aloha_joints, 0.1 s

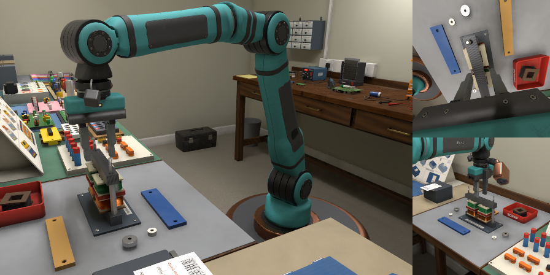R joints 2 16 80 0 83 105, 820 -24 138, 0 0 -100, 96 -28 0, 39. Base. Camera 1139 605 390, -68 -67 -31, -70 71 1
[0.032, 0.277, 1.403, 0.001, 1.455, 1.824, 0.35, 0.000, 0.000, 0.000]

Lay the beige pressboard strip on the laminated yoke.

[0.003, 0.383, 1.230, 0.001, 1.522, 1.853, 0.38, 0.000, 0.000, 0.000]
